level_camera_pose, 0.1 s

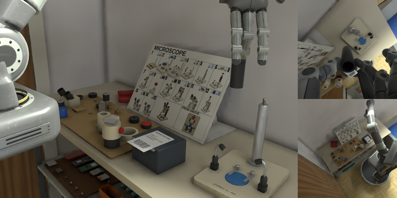R 243 145 788, -1 100 -4, -7 -4 -100, 28, tips 0 -26 175, 30 94 176, 0 25 177, -30 98 176. Base. Camera 473, 0 34 94, 100 -1 0
R561536447499600496493496400028t500500500i500500500m500500500r500500500 B500500500

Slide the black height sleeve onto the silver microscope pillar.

R571533439500600496493496400013t500528488m500456478
